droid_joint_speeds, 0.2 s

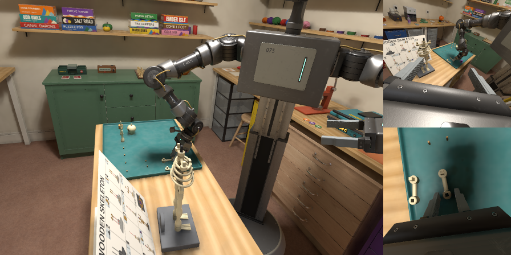R joints 63 46 -141 119 -37 -72 16, 287 -408 28, 34 -32 -88, -67 -74 0, 35. L joints 85 56 -86 97 -31 52 -116, 526 183 467, -13 -95 -28, -99 13 0, 110. Torso joints 875. Base. Camera 1179 77 726, -81 -36 -45, -44 89 8

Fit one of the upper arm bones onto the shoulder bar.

[-0.01, -0.01, -0.06, -0.05, 0.21, 0.01, -0.16, 0.68, 0.00, 0.00, 0.00, 0.01, 0.00, -0.01, 0.01, 0.00, 0.000, 0.000, 0.000, 0.00]
